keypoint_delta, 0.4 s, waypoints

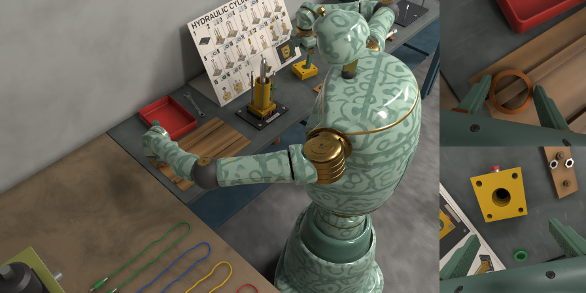R 296 1172 1581, -5 100 -6, 49 -2 -87, 102. L -241 1243 1111, 1 90 44, 100 0 -4, 63. Base. Camera 1271, -3 73 68, 100 4 0

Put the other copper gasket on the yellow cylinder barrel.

R519529525515498513508502509 L500500500491501501509500500 B500500500
